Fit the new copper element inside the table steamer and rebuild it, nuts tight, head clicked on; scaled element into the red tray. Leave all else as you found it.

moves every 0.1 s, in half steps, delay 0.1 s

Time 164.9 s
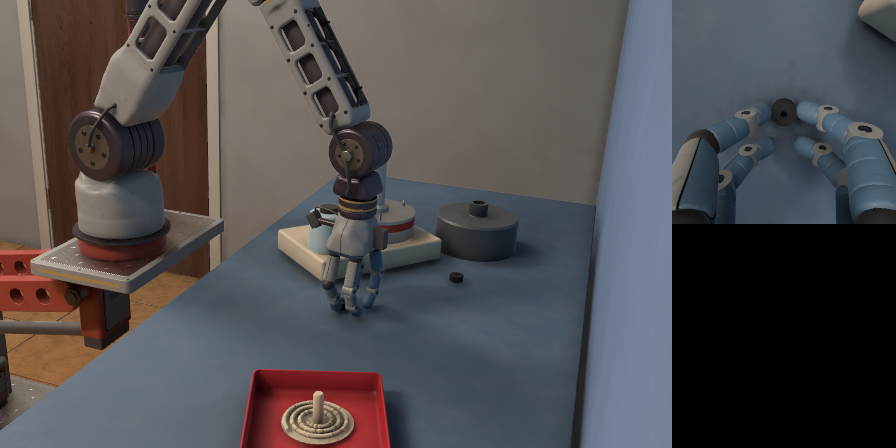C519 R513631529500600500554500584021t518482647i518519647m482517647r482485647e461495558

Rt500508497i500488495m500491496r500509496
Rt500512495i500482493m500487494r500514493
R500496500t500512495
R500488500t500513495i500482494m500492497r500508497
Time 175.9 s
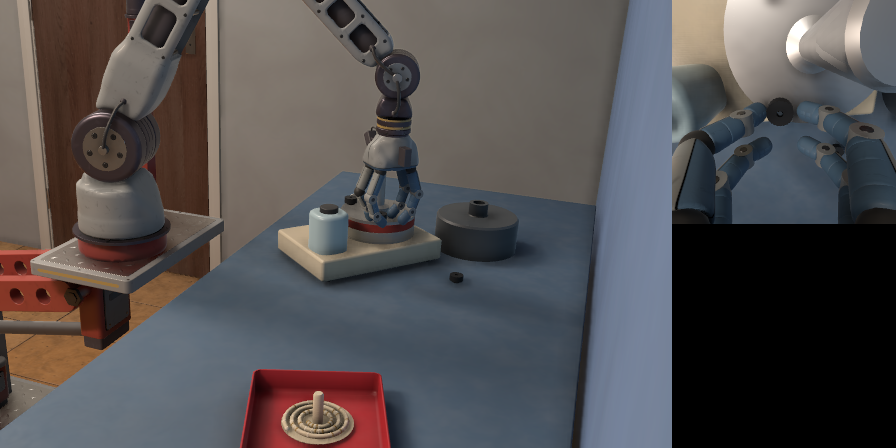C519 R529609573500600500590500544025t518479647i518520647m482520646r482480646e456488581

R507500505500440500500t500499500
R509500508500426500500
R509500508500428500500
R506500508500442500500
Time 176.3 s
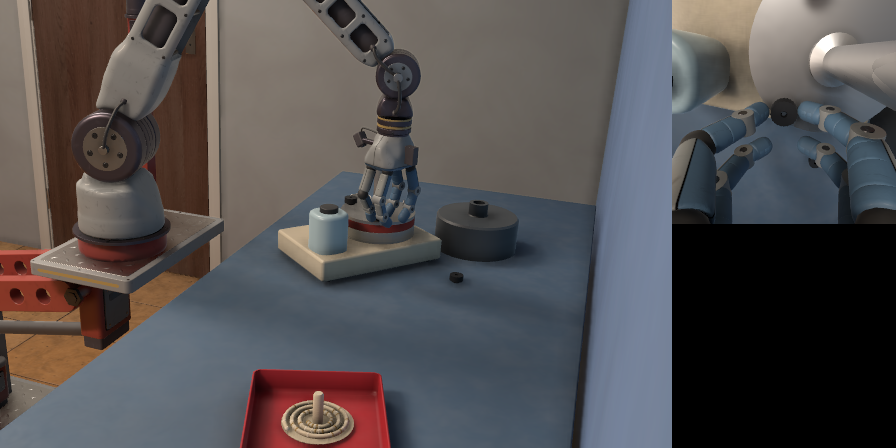C519 R530609574500600500568500574025t519480646i518521647m482520646r482480646e457488582

R501500504500466500500
hold
R500500500
hold
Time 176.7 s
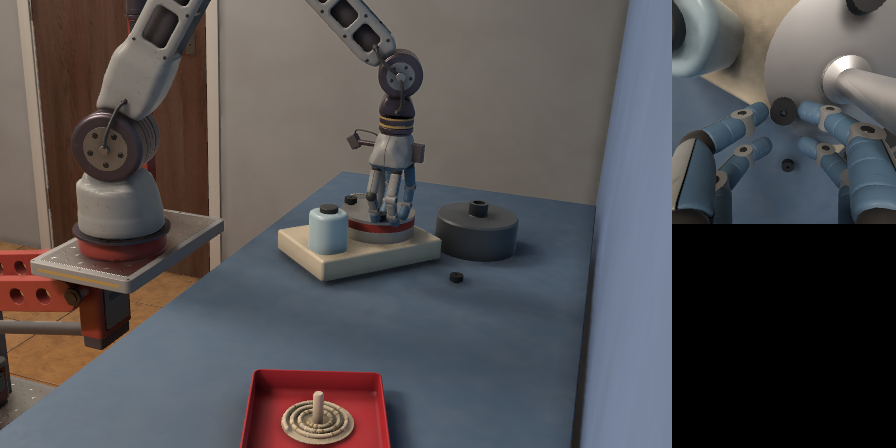C519 R531609575500600500545500589025t519479646i518521647m482520646r482480646e457488582

Rt500501500i500498499m500499500r500501500
Rt500504500i500494500m500496500r500504500
Ri500495500m500496500
R500500500500502500500t500504500i500501500m500496500r500504500
R499500498500504500500t500499500i500501499m500496500r500504500
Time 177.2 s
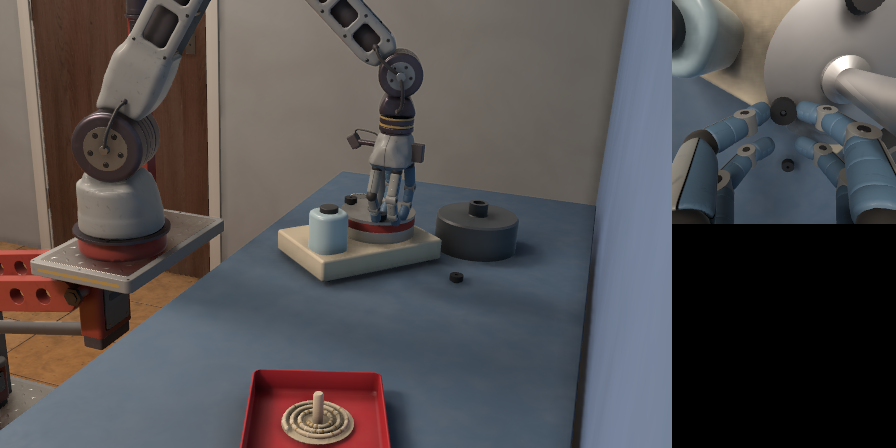C519 R531609575500600500545500589021t519482647i518518647m482517646r482483646e457488582

R499500498500508500500m500496500r500504500
R499500498500516500500t500504499i500493499m500497499r500503499
R497500497500532500500t500509497i500487496m500492496r500508496
R495500494500552500500t500513496i500482494m500487494r500513494
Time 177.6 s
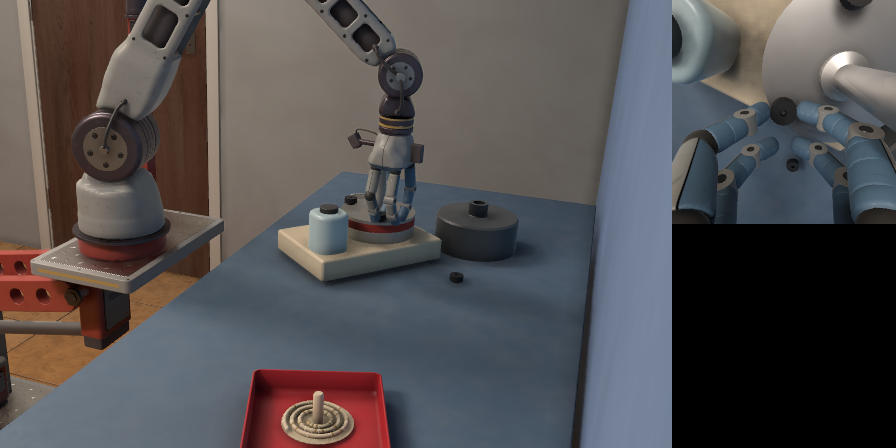C519 R531609575500600500553500585020t519482647i518518646m482513646r482488646e457488582

R491500492500576500500t500512495i500483493
R487500490500596500500t500513495i500482493m500492497
R485500491500608500500
R482500494500610500500
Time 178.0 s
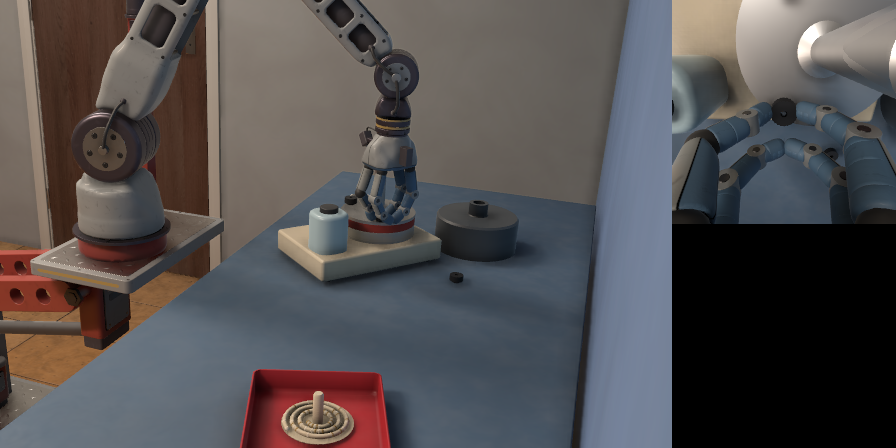C519 R529609573500600500590500544018t519483646i518517646m482506643r482494643e456488581

R483500498500610500500
R483500501498610501500
R484500506498608501500
R484500508498606501500
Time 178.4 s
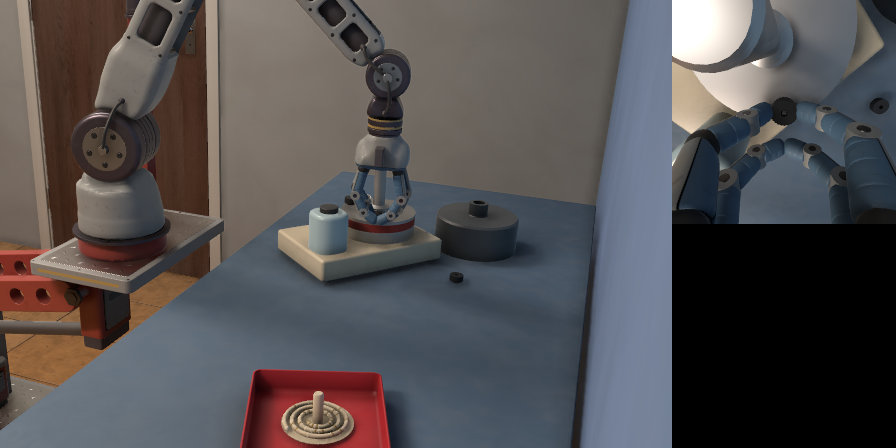C519 R526609573500600500595500468018t519484646i518517646m482506643r482494643e453487581

R486500509500592500500
R491500508500572500500
R494500505500542500500
hold
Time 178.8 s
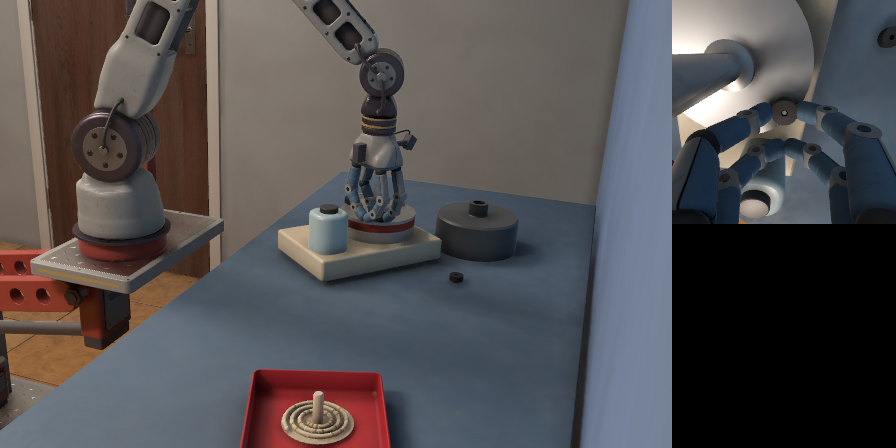C519 R524609575500600500561500421018t518484646i518518647m482506643r482494643e451486582

R497500500500504500500
hold
hold
R498500501500508500500
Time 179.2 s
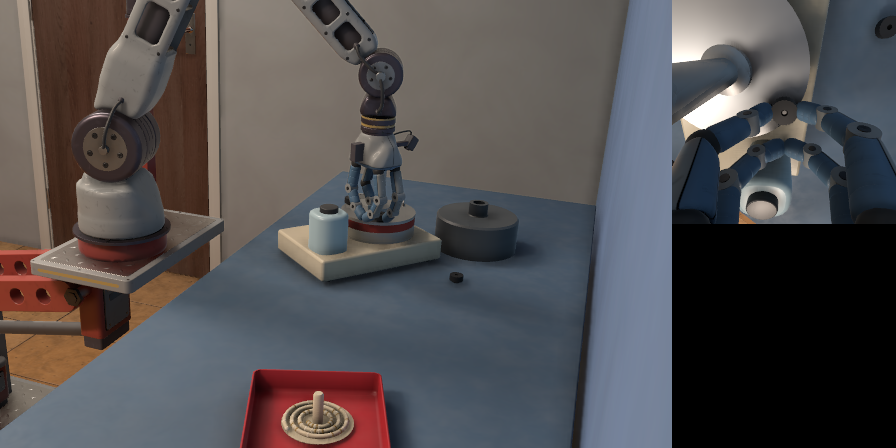C519 R523609575500600500558500419018t518484646i518518647m482506643r482494643e451486582

R497500503500518500500
R497500503500524500500
R497500503500524500500t500511496
R497500503501516502500
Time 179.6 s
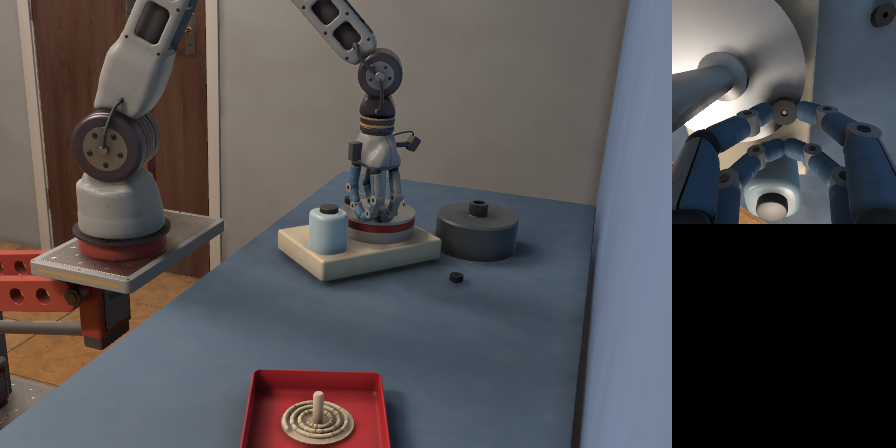C519 R523609575501600500547500412018t518484646i518518647m482506643r482494643e451485582

R498500501
R498500501500502500500
hold
hold
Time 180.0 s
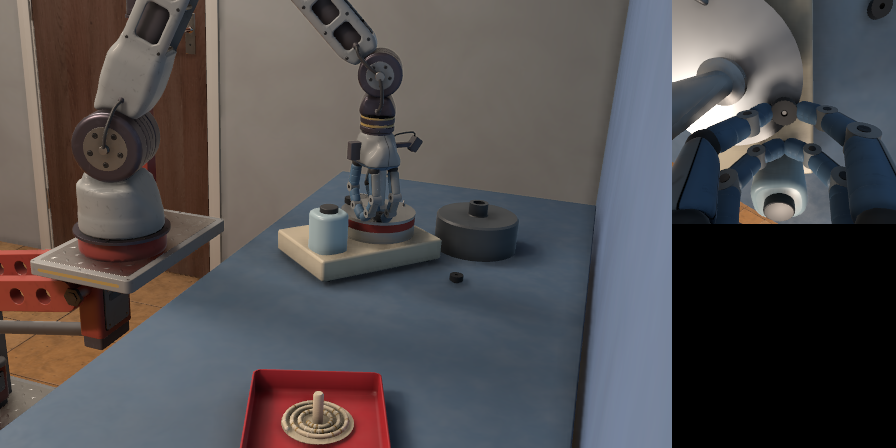C519 R523609575501600500543500410018t518484646i518518647m482506643r482494643e451485582

R499500498t501508497i499486495m500495498r500505498
Rt500503499i500495498m500498499r500502499
R499500498500498500500t500499500i500501500m500501500r500499500
hold
R500500500500498500500t500499500m500501500r500499500
R500496500i500501500m500501500r500499500
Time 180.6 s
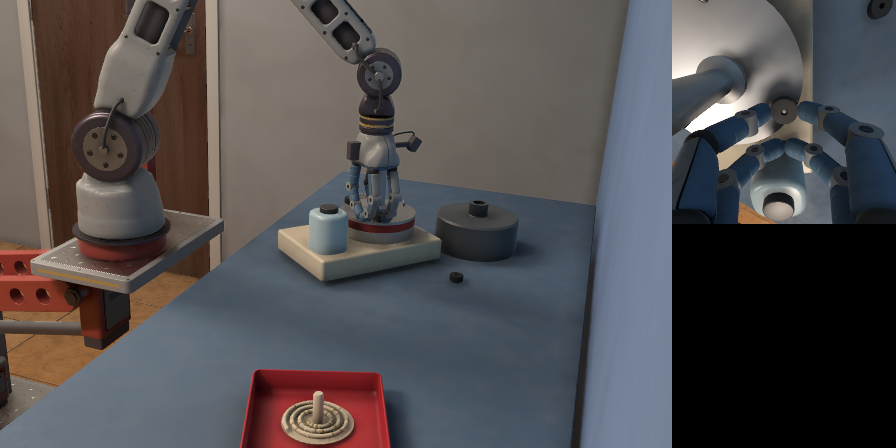C519 R523609575501600500543500410022t518482647i518520647m482507643r482493643e451485582

R500484500t500497500i500503500m500503500r500497500
R502470499500498500500t500494500i500506500m500510502r500490502
R511456494500480500500m500512503r500488503
R518452488501458502500t501498500i500502500m500511503r500489503
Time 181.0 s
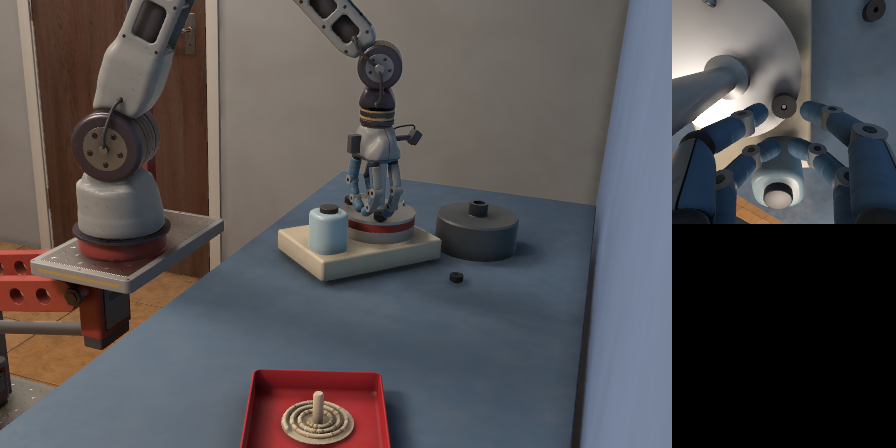C519 R523605575501600500545500411030t518477647i518524647m482513644r482487644e449485583

R527466483501436502500i500499500
R533488481500424500500m500504501r500496501
R536506481500420500500
R537514482500418500500m500502500r500498500
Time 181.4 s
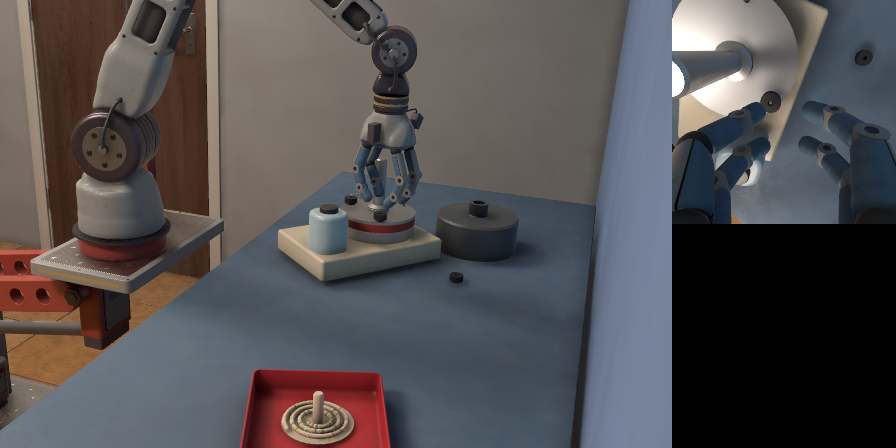C519 R529599572500600500580500440031t519477647i518524647m482522647r482478647e449485581

R539516484500418500500
R539516484500418500500
R537514485500418500500
R538514487502418499500
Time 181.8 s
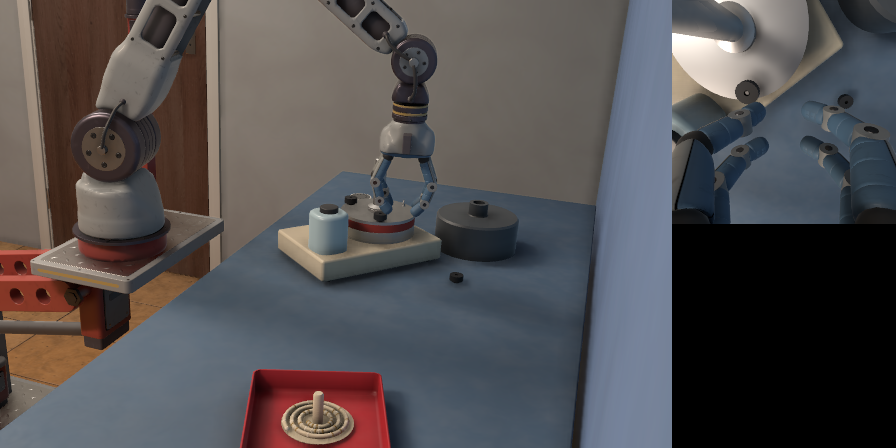C519 R537602568500600500600500493031t519477647i518524647m482523647r482477647e457489580

R539514491502418499500
R538516492500418500500
R537516495499418498500
R537516495500418497500
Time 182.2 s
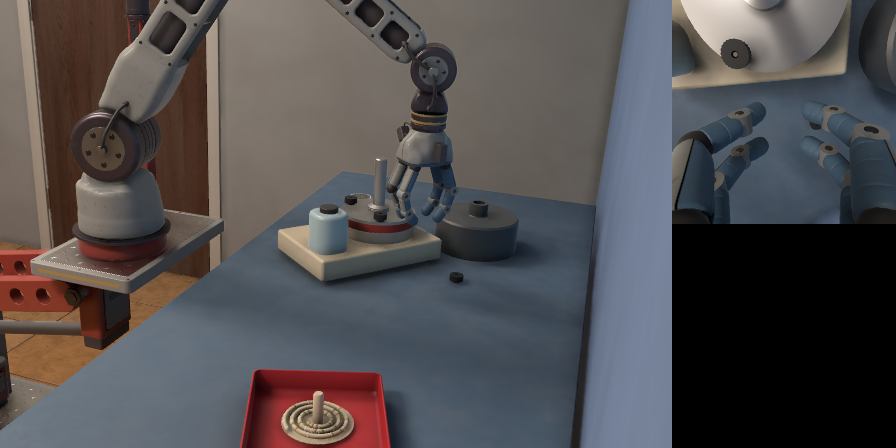C519 R544605566499600500587501549031t519477647i518524647m482523647r482477647e464493578

R536514496502418499500
R534514498500418500500
R533514499500418500500
R531514500500418500500
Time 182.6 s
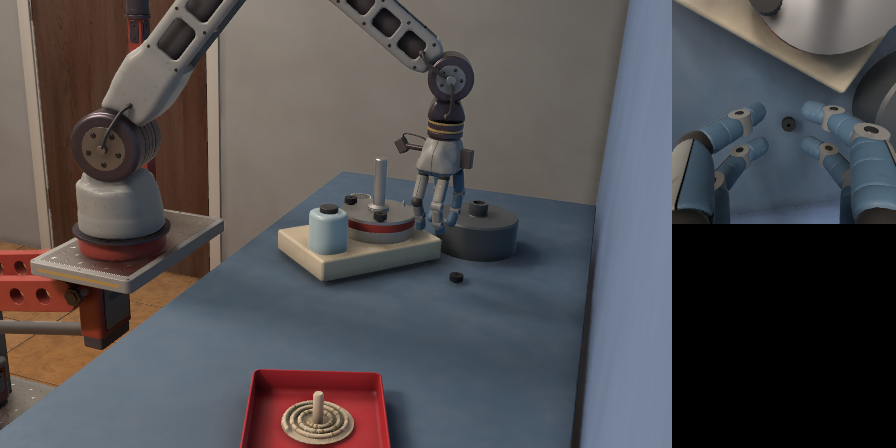C519 R552608565500600500546500589031t519477647i518524647m482523647r482477647e471497577

R528516500500418500500
R526516500500418500500
R526516500502418499500
R523514499502418499500
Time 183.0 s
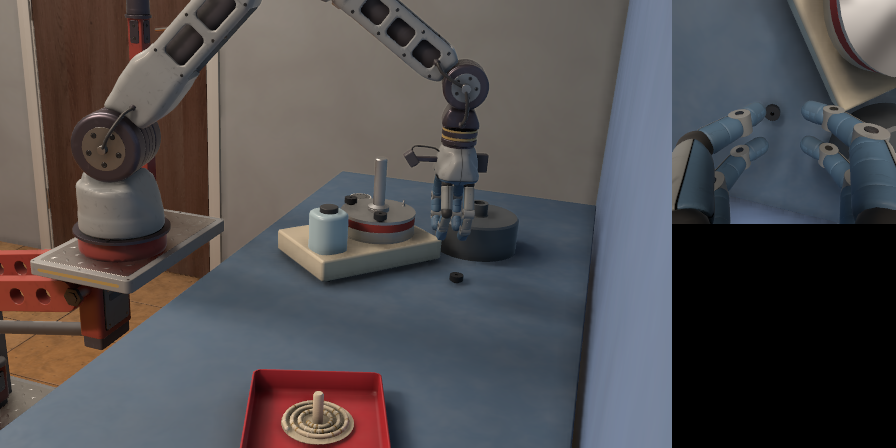C519 R557612565499600500490500600031t519477647i518524647m482523647r482477647e476501577

R523516499502418499500
R520522499500418500500
R519534498500422500500
R513544497499430498500
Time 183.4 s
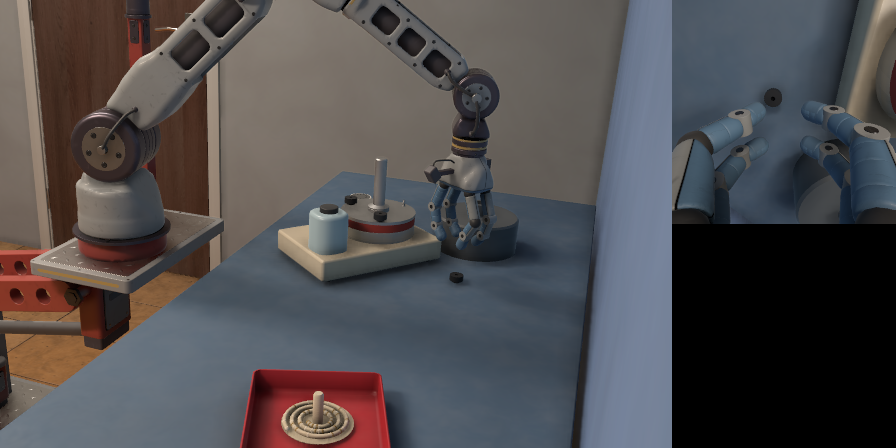C519 R562616565499600500438499578031t519477647i518524647m482523647r482477647e480505577

R509544498500454497500
R504536499500476500500
R502522499
R500508500500498500500
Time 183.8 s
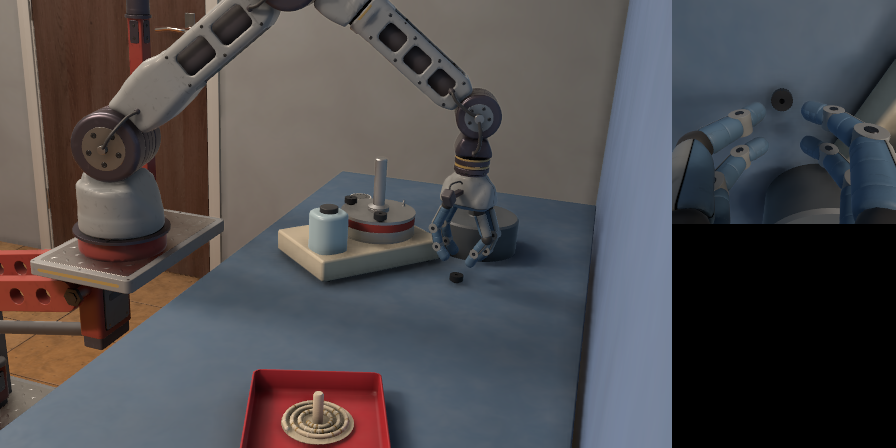C519 R564624565500600500418500557031t519477647i518524647m482523647r482477647e485509576

hold
hold
R502508499500502500500
R503516497500504500500
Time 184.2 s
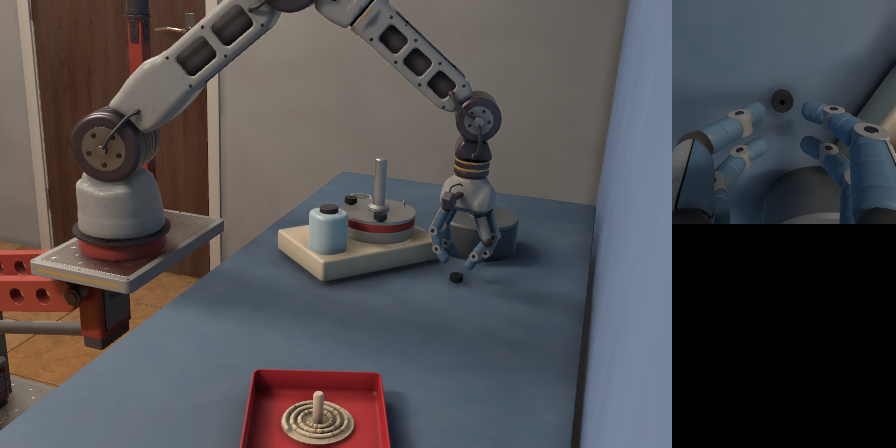C519 R563624565500600500418500557031t519477647i518524647m482523647r482477647e485510576

R503524497500506500500
R502528499
R500526500
R500520500
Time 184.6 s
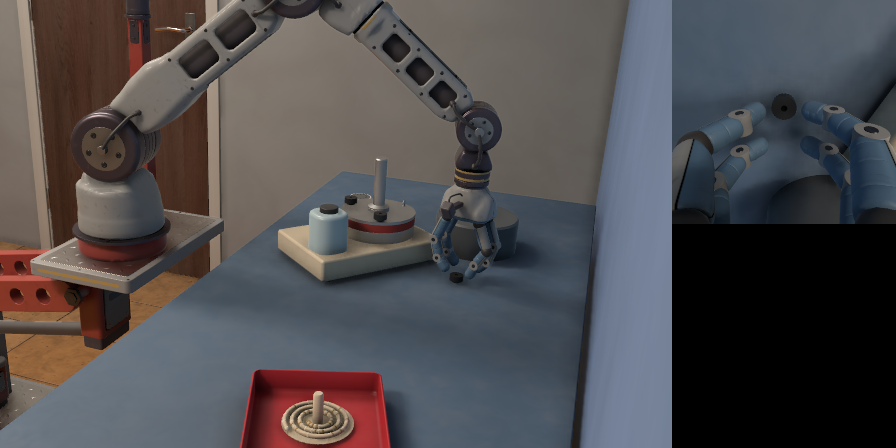C519 R564629564500600500419500559031t519477647i518524647m482523647r482477647e487512576

hold
hold
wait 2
Rt500502500i500498500m500498500r500502500
Rt500506500i500494500m500495500r500505500
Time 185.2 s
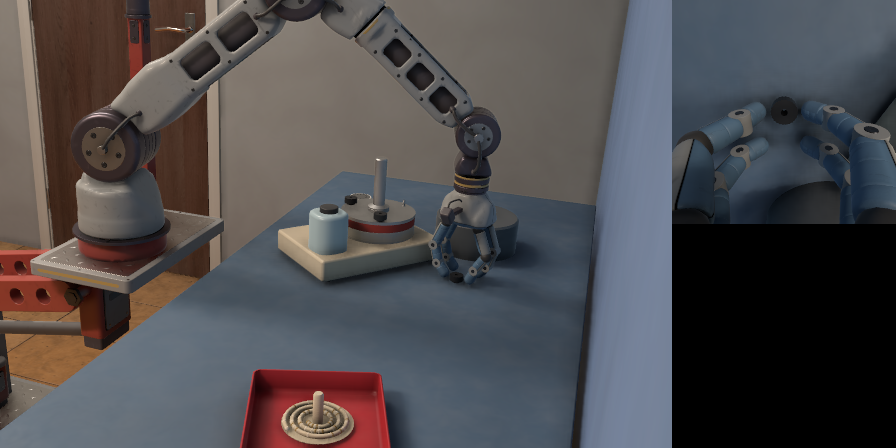C519 R564631564500600500419500559031t519477647i518524647m482523647r482477647e488513576

Rm500491500r500508500
Rt500506500i500494500m500495500r500505500
Rt500503500i500497500m500495500r500505500
Rt500503499i500496498m500497499r500502499
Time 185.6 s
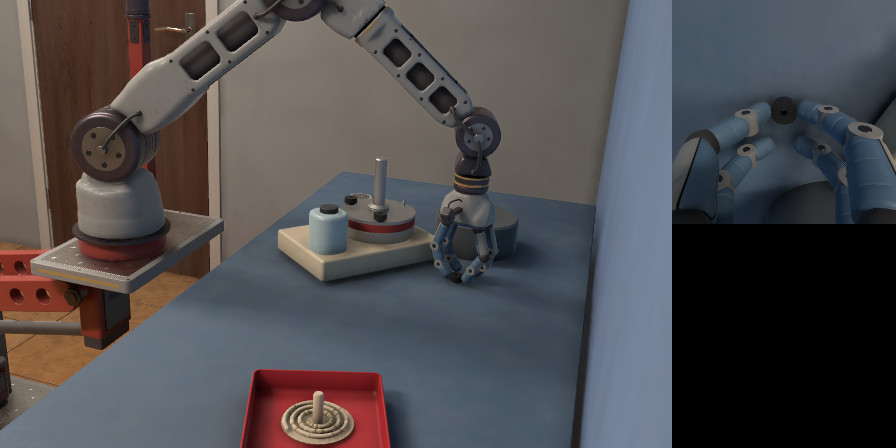C519 R564631564500600500419500559021t519482647i518519647m482516647r482483647e488513576

R500502500t500506497i500489496m500492497r500508497
Rt500511495i500483493m500487494r500513494
R500500500t500512495i500482493m500486494r500513494
R500490500t500512495i500482493r500509496
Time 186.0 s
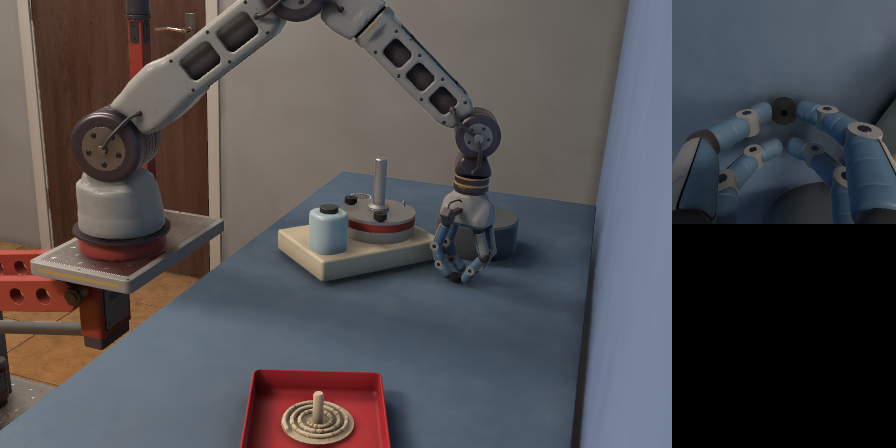C519 R564631564500600500419500559018t519483646i518518646m482507643r482493643e488513576

R500476500r500506498
R501454504t500512496m500494498
R502436512500498500500
R501424533500490500500
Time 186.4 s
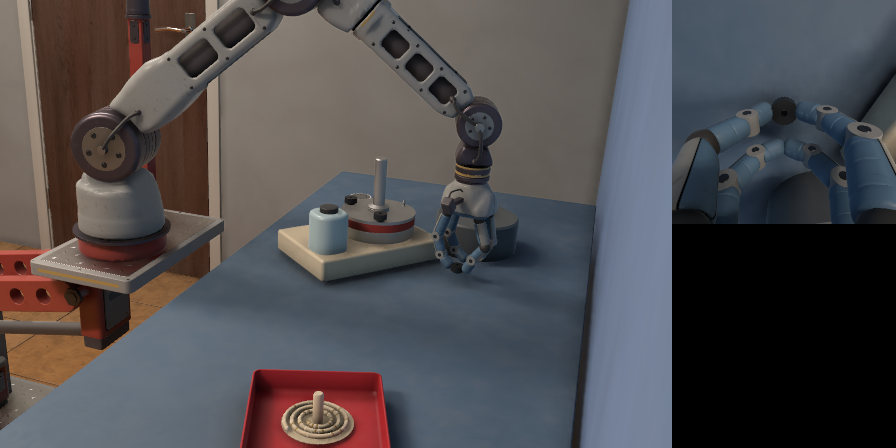C519 R564625565500600500419500559018t519484646i518518646m482506643r482493643e486511576

R503422554500482500500
R500438582500476500500
R493456596500470500500
R476468600500466500500
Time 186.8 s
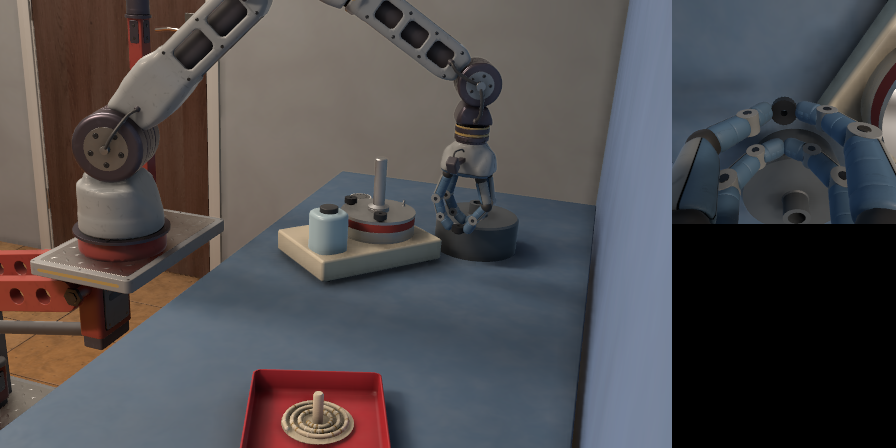C519 R564611578500600500412500548018t519484647i518518646m482506643r482493643e481505582

R455468591500464500500
R437470580501464502500
R424472568501466502500
R418480554501470502500
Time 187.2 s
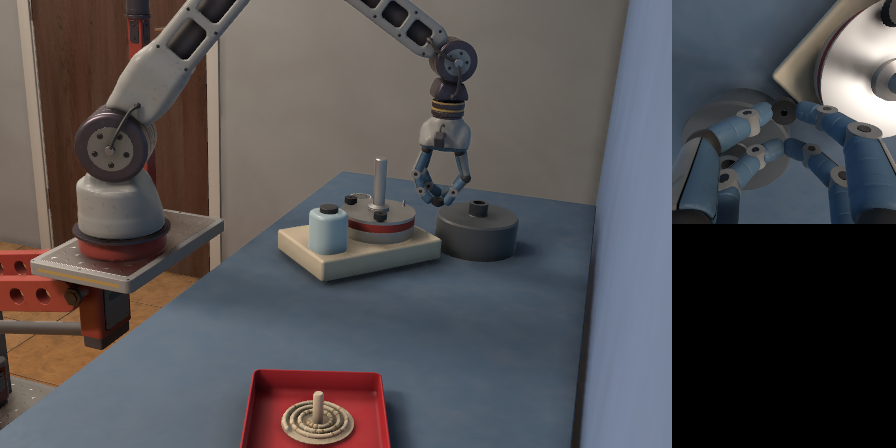C519 R554604596500600500403500524018t519484647i518518646m482506643r482493643e473498590

R422490543500474500500
R448508528500482500500
R475518513
R494518502501498502500
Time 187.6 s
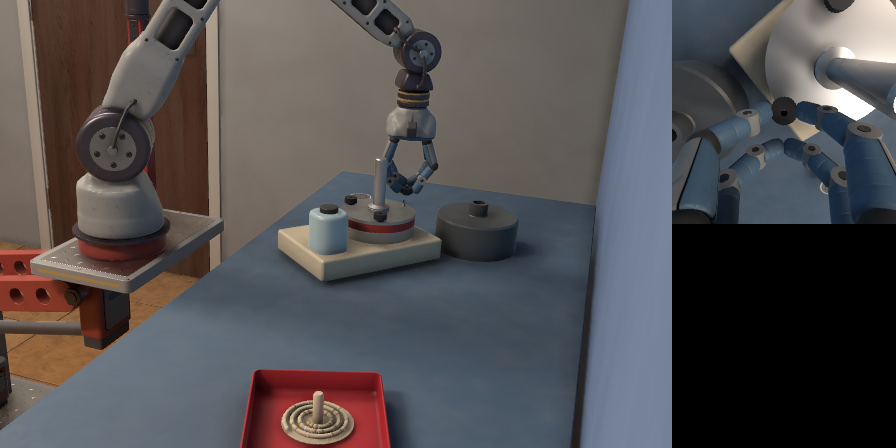C519 R541604604501600500400501509018t519484647i518518646m482506643r482493643e461491594

hold
hold
hold
R502504499
R502508499
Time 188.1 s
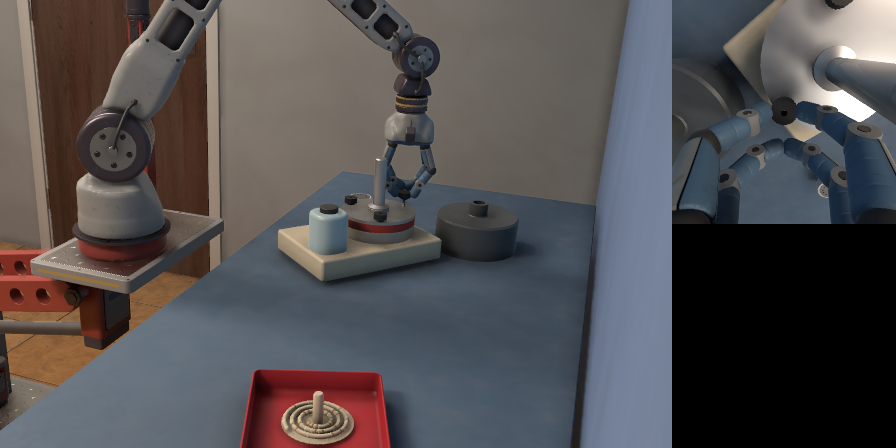C519 R541605604500600500400500508018t519484647i518518646m482506643r482493643e462491594

R500510500
R501510502
hold
hold
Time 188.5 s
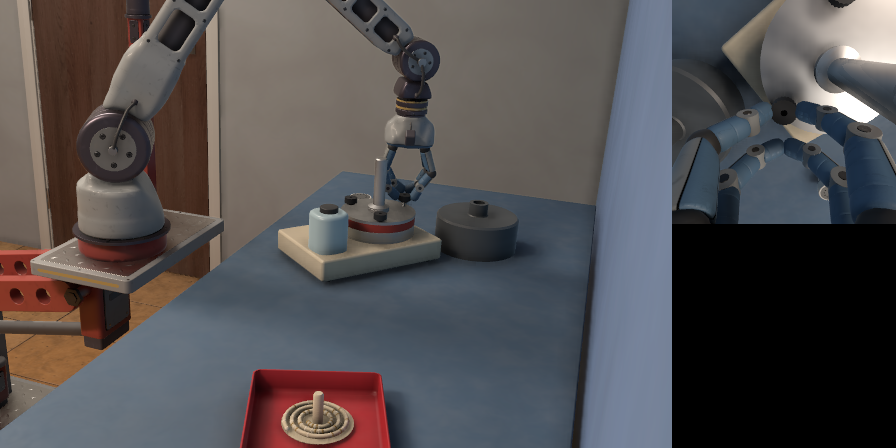C519 R541607604500600500400500508018t519484647i518518646m482506643r482493643e463492594

hold
R500500500
hold
R500506500
R500510500500502500500
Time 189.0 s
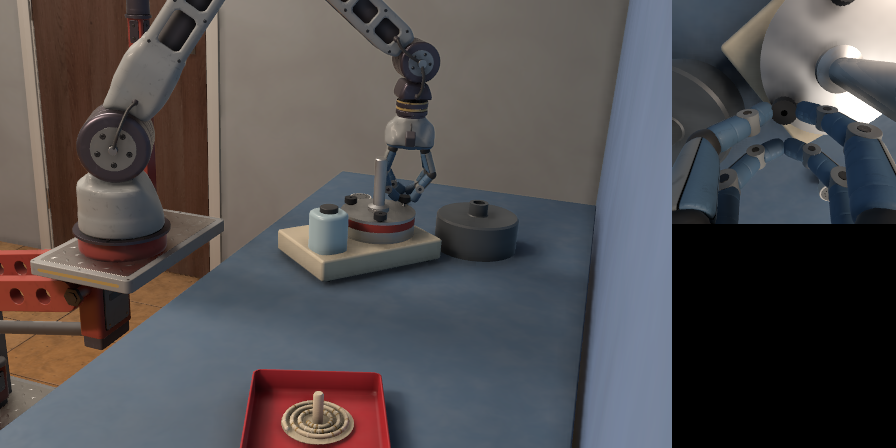C519 R541607604500600500400500509018t519484647i518518646m482506643r482493643e463492594

R502508499500518500500
R506502498500538500500
R510502497500562500500
R512502495500578500500
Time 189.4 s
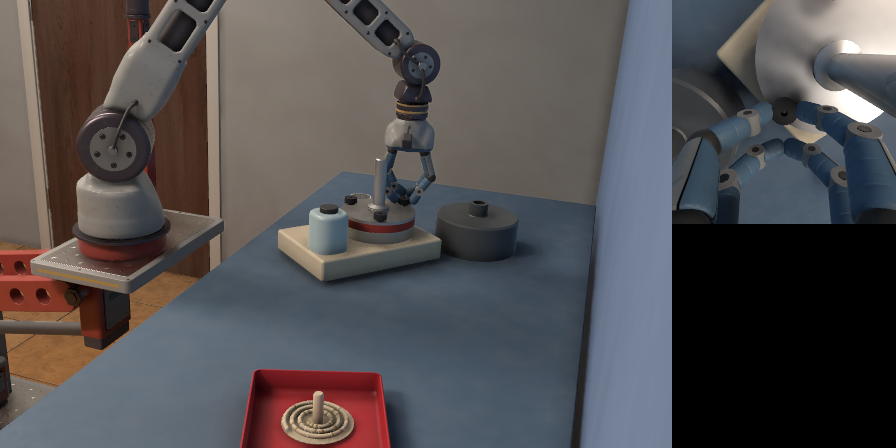C519 R542608603500600500402500521018t519484647i518518646m482506643r482493643e464493594

R512502493500586500500
R511502491500586500500
R508502491500576500500
R506502492500560500500
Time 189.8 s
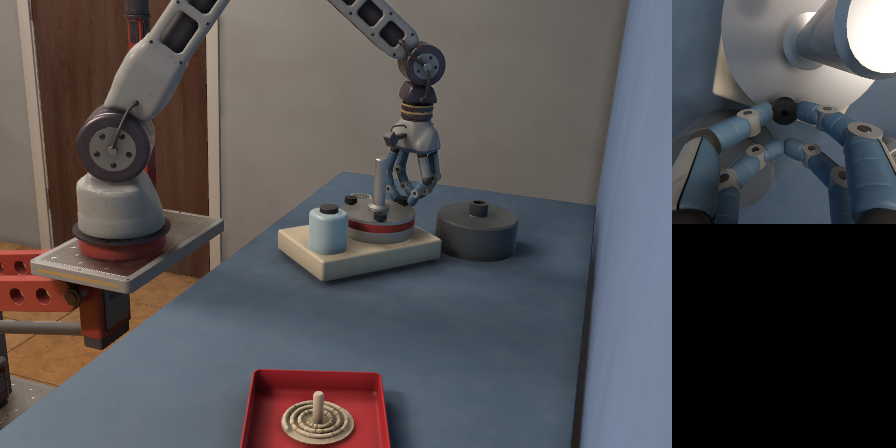C519 R544608602500600500429500570018t519484647i518518646m482506643r482493643e465493593

R503502495500534500500
R500502497500514500500
R502502499
hold
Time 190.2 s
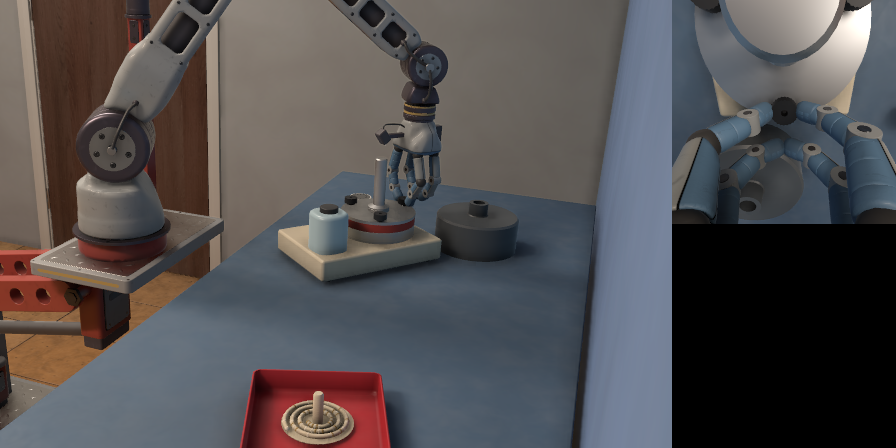C519 R544608601500600500451500587018t519484647i518518646m482506643r482493643e466494593

Rt500509497i500487496m500495498r500505498
R500502500t500503499i500495499m500498499r500502499
Rt500499500i500501500m500501500r500499500
hold
Rt500499500m500501500r500499500
Rt500499500i500501500m500501500r500499500
Rt500497500i500503500m500503500r500497500
Rt500497500
Rt500498500m500505501r500495501
Ri500499500m500508502r500493502
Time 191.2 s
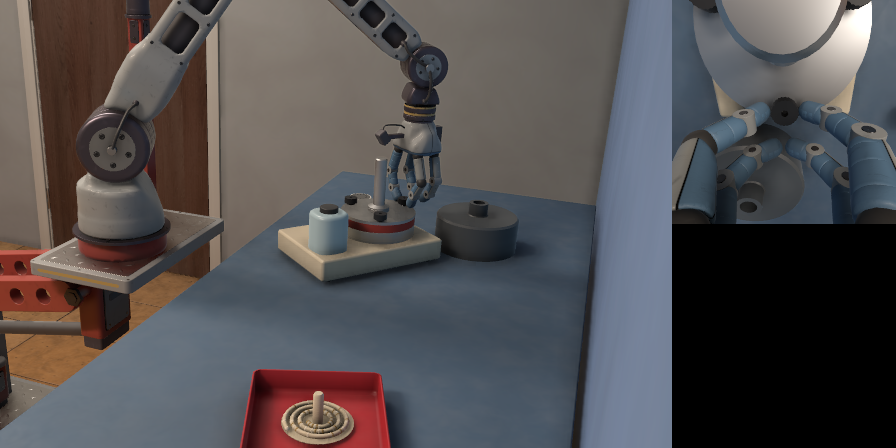C519 R544609601500600500451500587026t519480647i518522647m482509643r482490643e466494593

Rm500508503r500493503
R495498507i500498500m500507502r500494502
R487498513
R470498511m500503501r500497501
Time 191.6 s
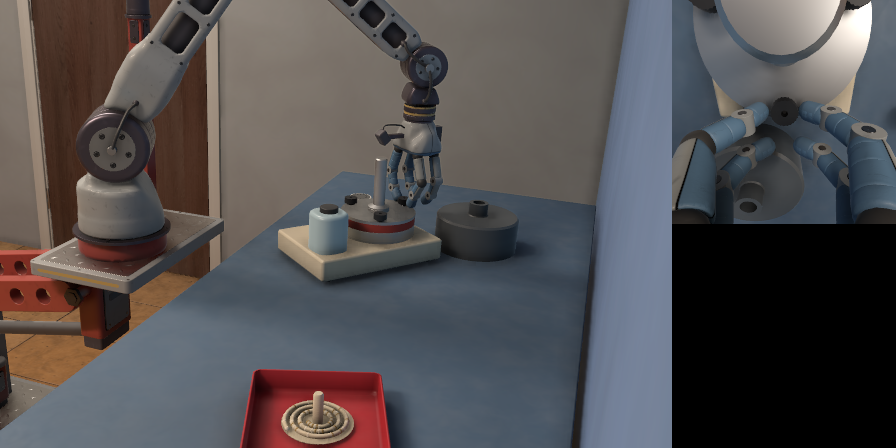C519 R544609601500600500451500587026t519479647i518521647m482517646r482482646e466494593

R462500498
R483500470t500506498m500501500
R518502449t500506499
R534500472t500501500
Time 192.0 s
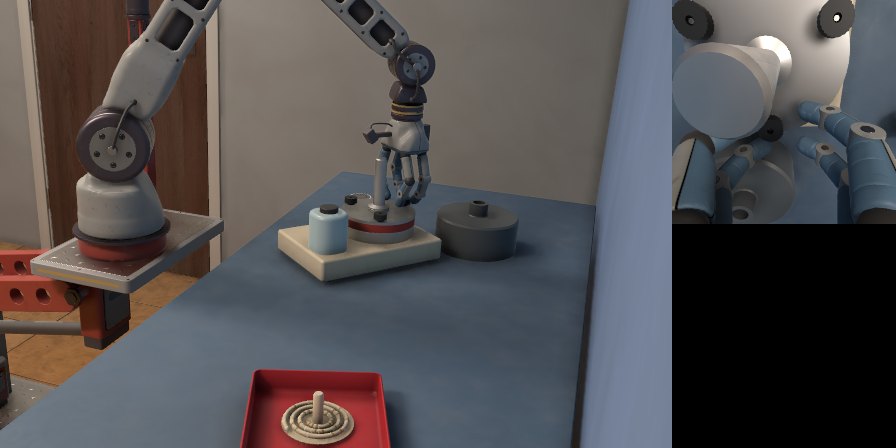C519 R539608601500600500451500587026t519479647i518520647m482520647r482480647e462491592

R534500513
R540500527
R548500518
R518502532i500492498
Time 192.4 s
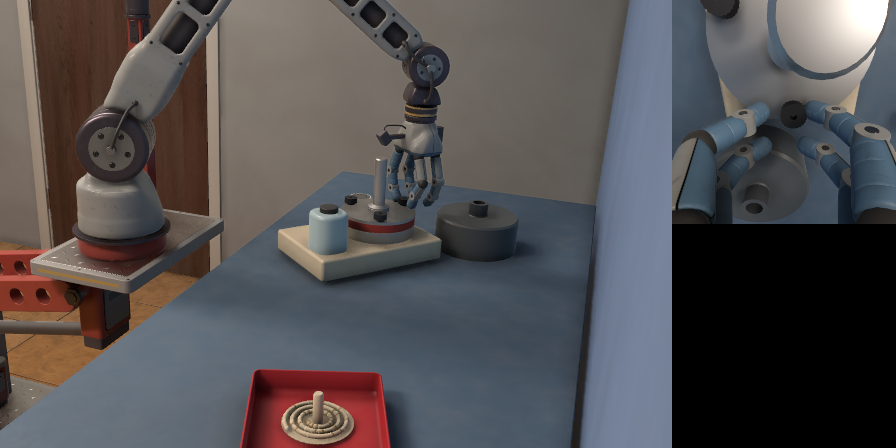C519 R546608600500600500451500587031t519480647i518527648m482520646r482480647e467494592

R482500551i500491498
R466498528i500496499
R466500487i500499500
R457502473i500501500
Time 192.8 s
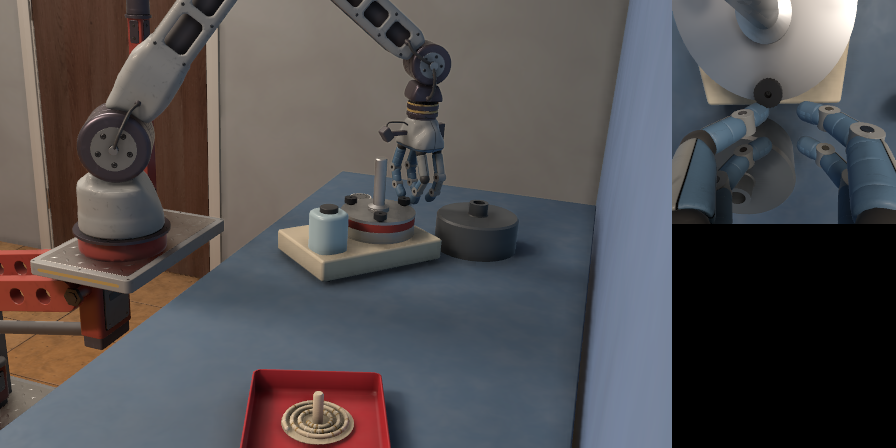C519 R546608606500600500451500587025t518478647i518519646m482520646r482480647e467495595

R452502482t501505499
R482502468t501507498
R518500449t500506498
R534502472t500501500
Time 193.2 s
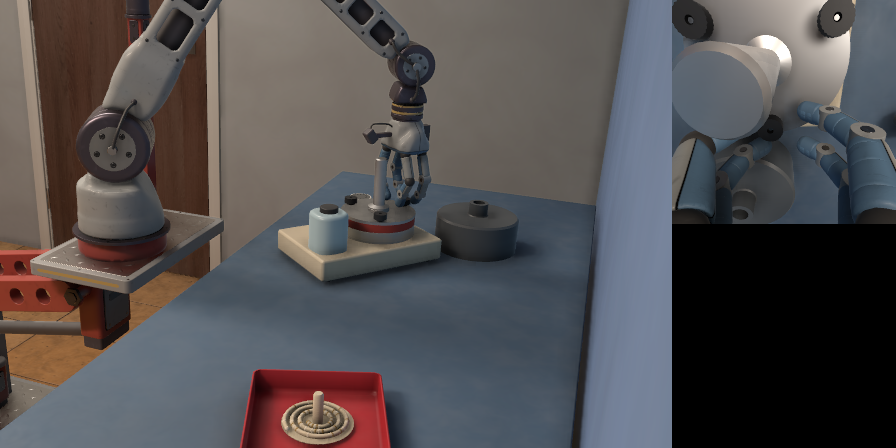C519 R539608601500600500451500587025t519479647i518520646m482520646r482480647e462491593

R534500513t500499500
R540500527
R547500516t500499500
R518502532i500492498
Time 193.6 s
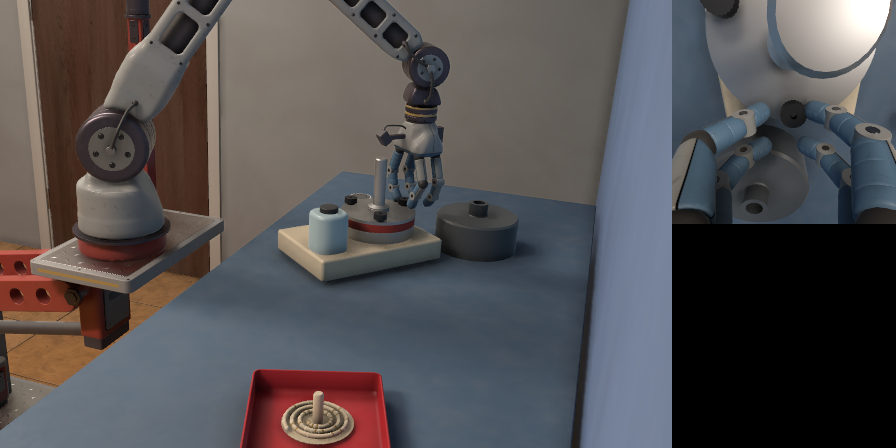C519 R546608600500600500451499587031t519480646i518527648m482520646r482480647e467495592

R482500551i500491498
R466498528i500496499
R467500485i500499500
R458502475i500501501
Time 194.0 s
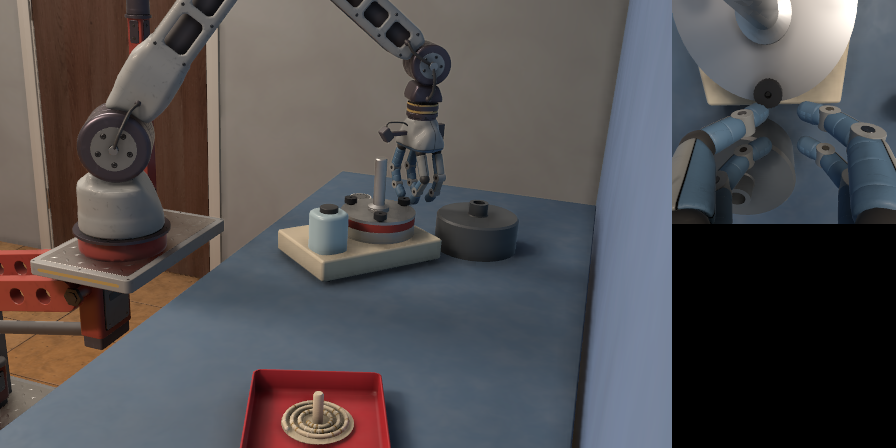C519 R546608606500600500451500587025t518478647i518519646m482520646r482480647e467495595

R450502484t501505499
R480502470t501507499
R518502449t500506499
R536502471t500501500
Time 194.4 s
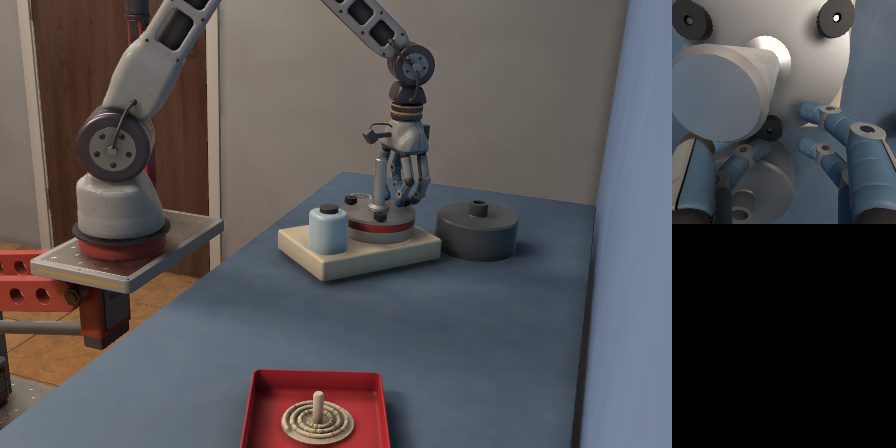C519 R539609601500600500451500587025t519479647i518520647m482520646r482480647e462491593

R530500514t500499500
R517500533
R507500525i500496499
Ri500495498
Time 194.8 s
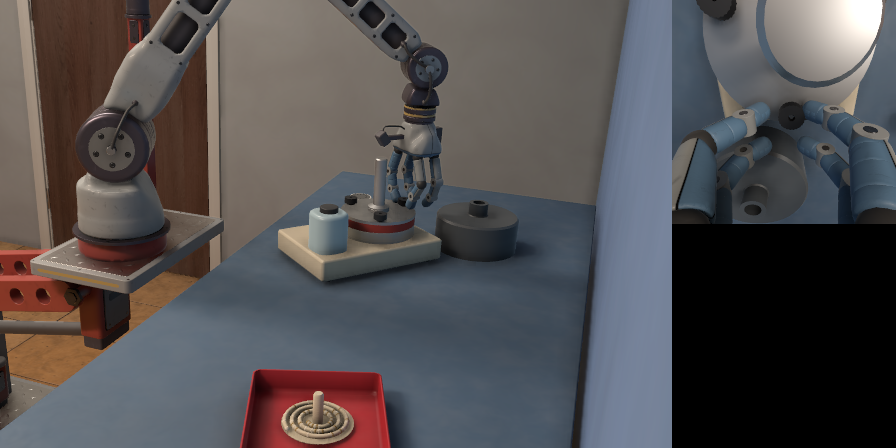C519 R544609600500600500451500587028t519480647i518524648m482520646r482480647e466494592

Ri500497499
Ri500499500
hold
R498500501i500501500
R495500507
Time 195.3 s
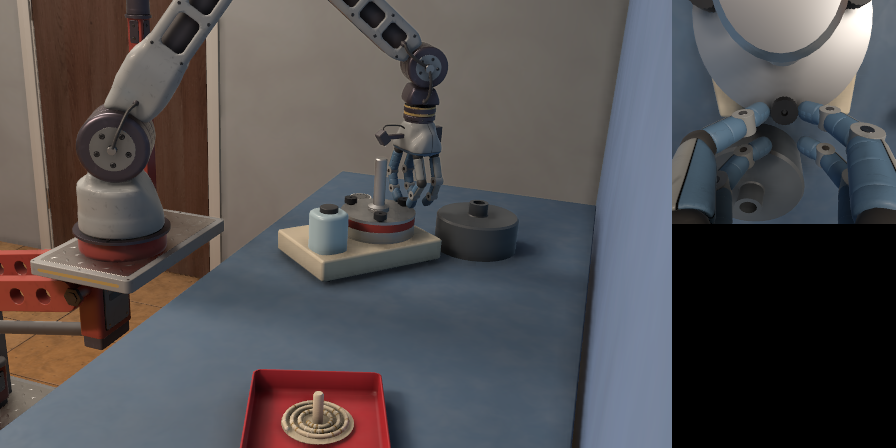C519 R544609601500600500451500587024t519480647i518520647m482520646r482480647e466494593

R489500512
R472500510
R460500499
R483500470
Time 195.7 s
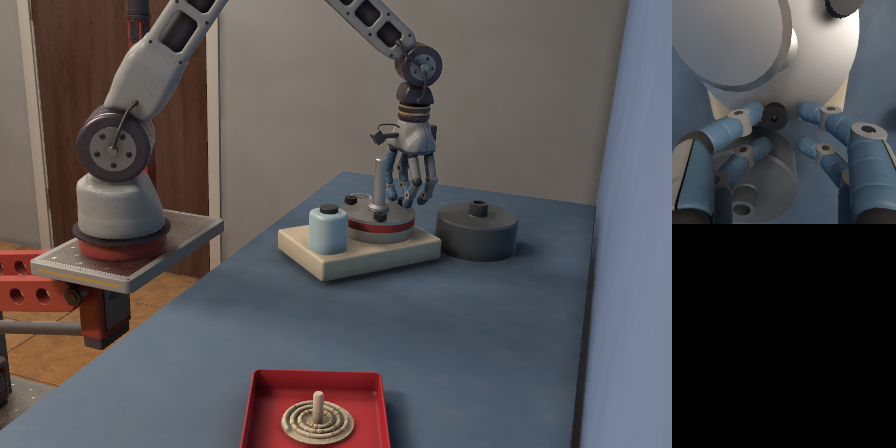C519 R541609603500600500451500587030t519475648i518521647m482520646r482480647e465493593

R518502449t500505499i500499500
R535502474t500501500
R533500515
R540500527
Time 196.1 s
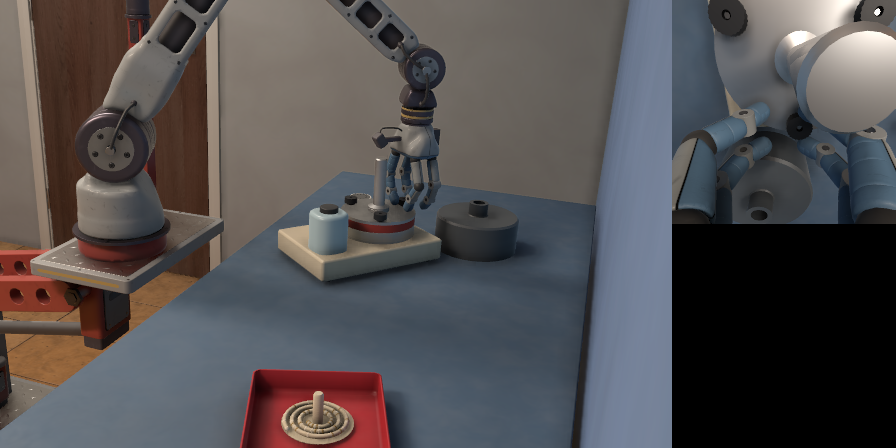C519 R543609597499600500451499587026t519480647i518522647m482520646r482480647e465493591

R548500515
R528500516i500492498
R496500524i500491498
R473500514i500495499
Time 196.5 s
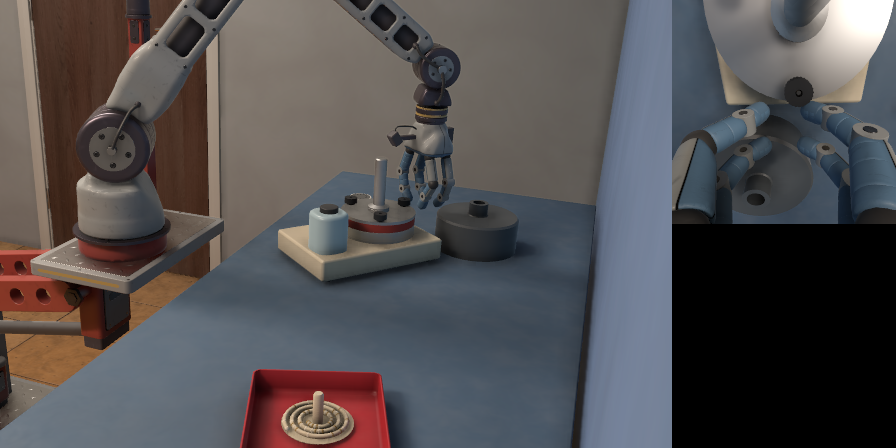C519 R550609601500600500451500587025t519480647i518521647m482520646r482480647e470497593

R468502495500496500500i500499500
R477500491500482500500i500501500
R487500500500462500500i500502500
R492500506500438500500i500501500
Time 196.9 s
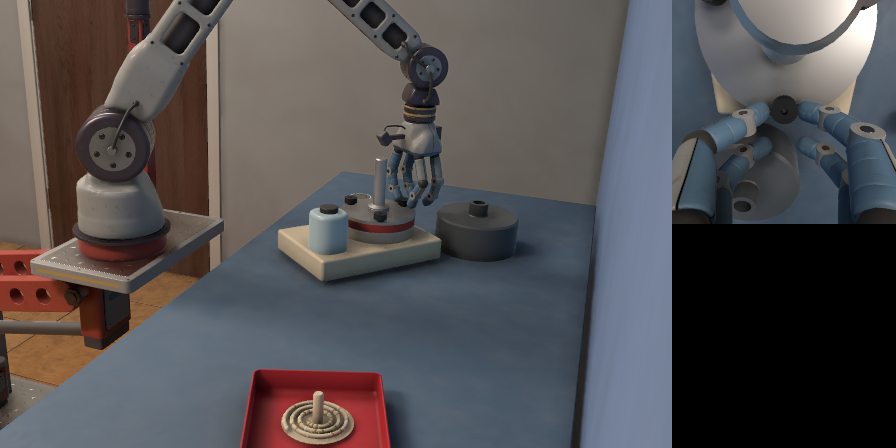C519 R544609602500600500444500583024t519480647i518520646m482520646r482480647e466494593

R491500508500422500500
R489500509500414500500
R488500507500414500500
R488500505500426500500
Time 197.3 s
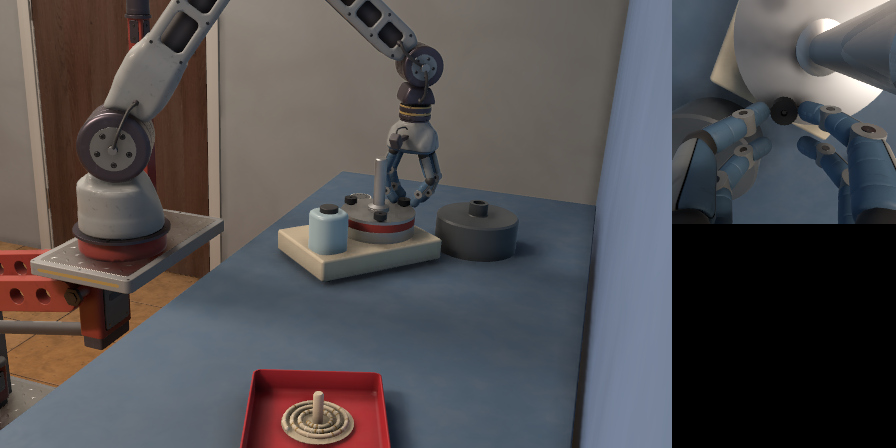C519 R542609603500600500409500542025t519480647i518520646m482520646r482480647e465493594

R491500502500442500500
R496500501500466500500
hold
hold
